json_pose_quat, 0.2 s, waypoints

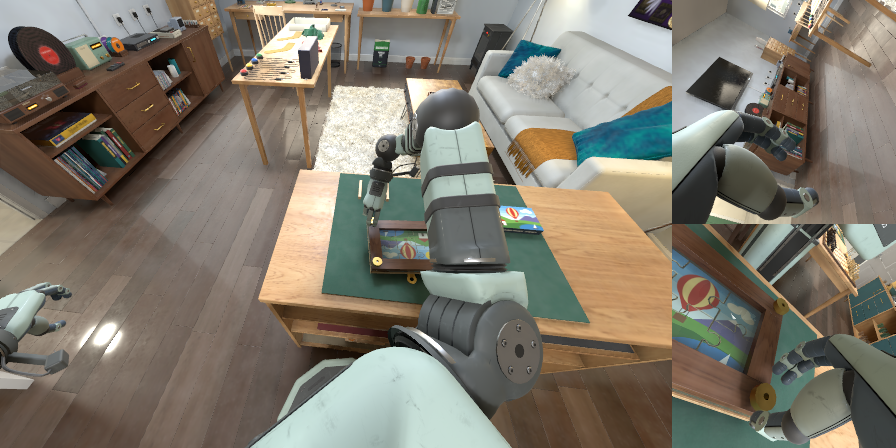R 411 -379 75, 0 0 -100, -56 83 0, 38, tips 12 14 104, 20 65 105, 5 65 106, -8 34 55. L 524 328 156, 41 10 -91, -89 27 -37, 39, tips 12 -13 105, 20 -65 105, 5 -65 105, -8 -34 55. Base. Head -34 52. Camera 117 -41 601, 51 -34 -79, -56 -83 0
{"right": {"position": [0.411, -0.379, 0.075], "rotation": [0.002, 0.295, -0.955, 0.000], "gripper": 0.038, "thumb": [0.012, 0.014, 0.104], "index": [0.020, 0.065, 0.105], "middle": [0.005, 0.065, 0.106], "ring": [-0.008, 0.034, 0.055]}, "left": {"position": [0.524, 0.328, 0.156], "rotation": [0.198, -0.599, 0.771, -0.087], "gripper": 0.039, "thumb": [0.012, -0.013, 0.105], "index": [0.020, -0.065, 0.105], "middle": [0.005, -0.065, 0.105], "ring": [-0.008, -0.034, 0.055]}, "base": [0.000, 0.000, 0.000], "head": [-0.588, 0.911]}

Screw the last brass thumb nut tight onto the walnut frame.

{"right": {"position": [0.411, -0.379, 0.067], "rotation": [0.002, 0.288, -0.958, 0.000], "gripper": 0.037, "thumb": [0.012, 0.016, 0.104], "index": [0.020, 0.063, 0.105], "middle": [0.005, 0.063, 0.106]}, "left": {"position": [0.524, 0.329, 0.156], "rotation": [0.200, -0.597, 0.772, -0.088], "gripper": 0.040, "thumb": [0.012, -0.012, 0.104], "index": [0.020, -0.064, 0.105], "ring": [-0.008, -0.034, 0.056]}}
